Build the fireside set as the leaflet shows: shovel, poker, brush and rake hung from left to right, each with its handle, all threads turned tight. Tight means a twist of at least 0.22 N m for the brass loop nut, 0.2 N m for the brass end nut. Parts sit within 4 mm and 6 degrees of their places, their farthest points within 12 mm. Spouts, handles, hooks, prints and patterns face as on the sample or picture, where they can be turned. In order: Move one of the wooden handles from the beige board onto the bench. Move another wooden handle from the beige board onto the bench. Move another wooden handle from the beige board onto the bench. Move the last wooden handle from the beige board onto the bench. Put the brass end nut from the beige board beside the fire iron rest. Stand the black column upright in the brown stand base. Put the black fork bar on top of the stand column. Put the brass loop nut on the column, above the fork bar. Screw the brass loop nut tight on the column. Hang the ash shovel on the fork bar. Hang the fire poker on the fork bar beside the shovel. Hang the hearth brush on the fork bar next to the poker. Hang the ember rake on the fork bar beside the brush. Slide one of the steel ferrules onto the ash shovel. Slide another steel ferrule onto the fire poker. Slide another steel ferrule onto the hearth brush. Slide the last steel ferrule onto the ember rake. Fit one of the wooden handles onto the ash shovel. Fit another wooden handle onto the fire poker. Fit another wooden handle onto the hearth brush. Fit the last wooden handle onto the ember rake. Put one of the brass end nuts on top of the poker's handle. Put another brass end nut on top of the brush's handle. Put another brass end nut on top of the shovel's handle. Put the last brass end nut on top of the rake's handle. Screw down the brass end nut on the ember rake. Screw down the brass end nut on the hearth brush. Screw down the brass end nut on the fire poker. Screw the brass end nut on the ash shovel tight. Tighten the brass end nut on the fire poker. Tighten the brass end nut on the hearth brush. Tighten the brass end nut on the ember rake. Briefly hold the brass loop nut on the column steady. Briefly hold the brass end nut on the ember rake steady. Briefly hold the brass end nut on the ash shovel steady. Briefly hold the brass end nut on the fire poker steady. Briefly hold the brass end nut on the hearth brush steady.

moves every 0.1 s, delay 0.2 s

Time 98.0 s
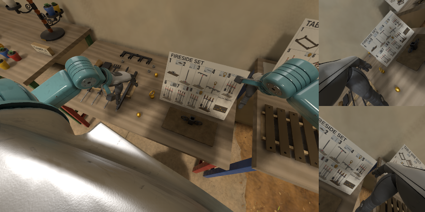C559 R585607329500600500554500584096t515488623i521606624m504606625e608567244 L466617339500600500446500416096t515512623i521394624m504394625e393587281 E533559

hold
L496503505t500494501i500506501m500506500
L490508513500501500500t500489501i500511501m500512500
L483514522t500489501i500512501m500512500
L476520530500502500500t500488500i500512500m500512500
L472523536500503500500t500488500i500511500m500512500
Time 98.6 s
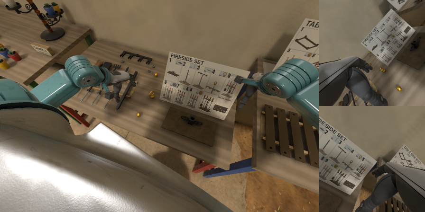C559 R585607329500600500554500584096t515488623i521606624m504606625e608567244 L463620343500600500445500416085t515504624i521404626m504403625e392587280 E533559

L470524538t500488500i500511500m500512500
L470524538501502500500t500488500i500511500m500512500
L470524538501502500500t500489500i500511500m500512500
L470525538500503500500t500491500i500505500m500505500
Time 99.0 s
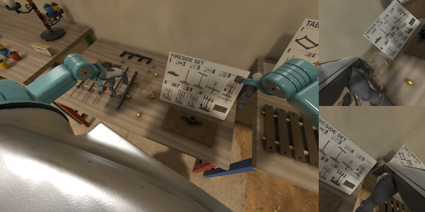C559 R585607329500600500554500584096t515488623i521606624m504606625e608567244 L451629358500600499443500418057t515490624i521418626m504417625e391583283 E533559

L470525538t500498500i500505500m500505500
L470524539501502500500t500497500m500502500
L470524538501502500500t500498499i500504499
L470524537501502501500t500490498i500508498m500504499
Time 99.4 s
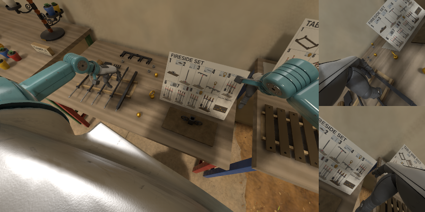C559 R585607329500600500554500584096t515488623i521606624m504606625e608567244 L438640374500600499440500420039t515481625i521426626m504426625e391580291 E533559

L471524536500502501500t500498500i500501500m500501500
L476520530500502501500t500502501i500497501
L482514521m500498500
L489509511501501501500m500499500
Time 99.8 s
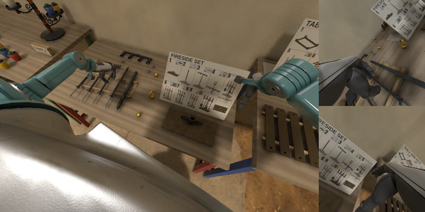C559 R585607329500600500554500584096t515488623i521606624m504606625e608567244 L426650390501600499437500422030t515476624i521431625m504429625e399582303 E533559

hold
hold
L500500500
hold
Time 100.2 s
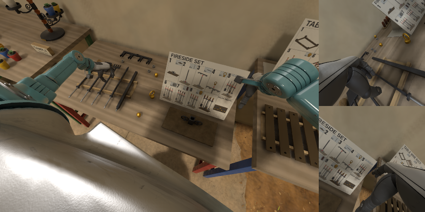C559 R584607329500600500554500584096t515488623i521606624m504606625e608567244 L423653394500600500436500423036t515479625i521428626m504428625e405584309 E533559

B498503497
B494509488
B487518476
B481528465
B476536455
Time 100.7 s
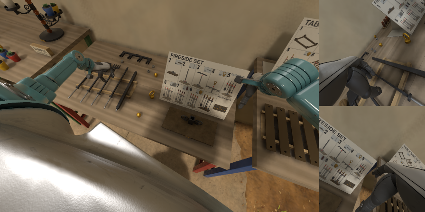C559 R584607329500600500554500584096t515488623i521606624m504606625e608567244 L422653394500600500436500423036t515479625i521428626m504428625e405584309 E533559

B472543447
B469548440
B466552435
B465555432
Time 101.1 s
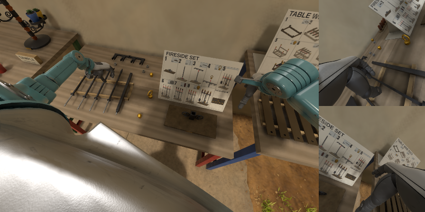C559 R584607329500600500554500584096t515488623i521606624m504606625e608567244 L422653394499600500436500423036t515479625i521428626m504428625e405584309 E533559

B465556431
B466554432
B468551436
B470547441
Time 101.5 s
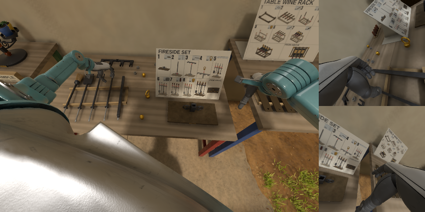C559 R585607329500600500554500584096t515488623i521606624m504606625e608567244 L423653394500600500436500423036t515479625i521428626m504428625e405584310 E533559

B473541448
B478534457
B483525468
B489516479
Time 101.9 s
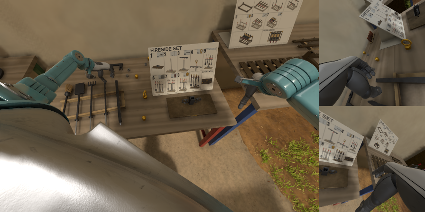C559 R585607329500600500554500584096t515488623i521606624m504606625e609567244 L423653394500600500436500423036t515479625i521428626m504428625e406584309 E533559

B495507491
hold
hold
hold
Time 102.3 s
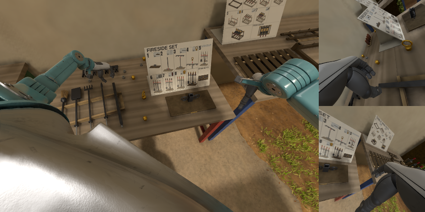C559 R585607329500600500554500584096t515488623i521606624m504606625e609567244 L423653394500600500436500423036t515479625i521428626m504428625e406584309 E533559

hold
hold
hold
hold
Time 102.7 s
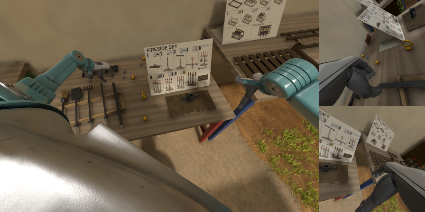C559 R585607329500600500554500584096t515488623i521606624m504606625e608567244 L423653394500600500436500423036t515479625i521428626m504428625e405584309 E533559

Re494512499
Re487526498
Re481534498
R500500500e477534499
Re473532500
